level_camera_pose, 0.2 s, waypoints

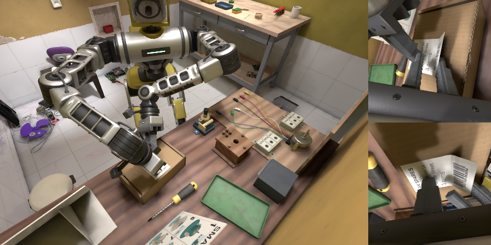R -76 567 336, 27 92 29, -74 0 68, 0. L -102 558 374, 8 59 -80, -52 71 47, 21. Base. Camera 647, 1 73 68, 100 -2 0
R481642334527592529426500568000 L475639343508559420448571547021 B500500500

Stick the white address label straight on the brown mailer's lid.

R481643334526592529426500567000 L471639346507559420448571547021
